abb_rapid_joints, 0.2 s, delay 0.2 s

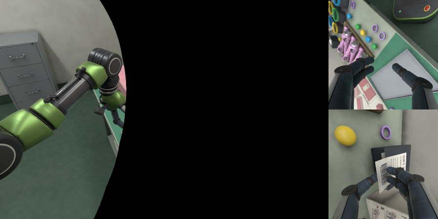R joints 46 33 46 -1 -82 -16, 534 -669 88, 51 -30 -81, 70 -40 59, 13, tips 0 -15 145, 12 16 147, -12 14 146. L joints -1 5 101 -5 -107 -88, 498 141 179, 3 -58 -82, -3 82 -58, 39, tips 0 29 145, 12 -28 147, -12 -28 147. Torso joints 708. Base. Camera 110 -219 628, 70 42 -58, 51 -86 0
T_ROB_R: MoveAbsJ [46.4,32.6,46.3,-1.5,-82.3,-15.9], vmax, fine, tool0;
T_ROB_R: g_MoveTo 13.0;
T_ROB_R: Set_thumb [0.0,-15.3,145.2];
T_ROB_R: Set_index [11.5,15.9,146.5];
T_ROB_R: Set_middle [-11.5,13.8,146.4];
T_ROB_L: MoveAbsJ [-1.1,5.5,101.3,-5.0,-106.7,-88.0], vmax, fine, tool0;
T_ROB_L: g_MoveTo 39.3;
T_ROB_L: Set_thumb [0.0,28.5,145.5];
T_ROB_L: Set_index [11.5,-28.2,146.7];
T_ROB_L: Set_middle [-11.5,-27.6,146.5];
Set_torso [707.9];
Set_base [0.0,0.0,0.0];

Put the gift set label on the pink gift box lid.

T_ROB_R: MoveAbsJ [46.6,32.6,46.6,-1.1,-83.1,-16.1], vmax, fine, tool0;
T_ROB_R: g_MoveTo 1.8;
T_ROB_R: Set_thumb [0.0,-9.7,144.6];
T_ROB_R: Set_index [11.5,10.1,145.8];
T_ROB_R: Set_middle [-11.5,9.4,146.0];
T_ROB_L: g_MoveTo 39.0;
T_ROB_L: Set_thumb [0.0,29.1,145.4];
T_ROB_L: Set_index [11.5,-27.8,146.5];
T_ROB_L: Set_middle [-11.5,-27.7,146.5];
Set_base [0.0,-0.1,0.0];
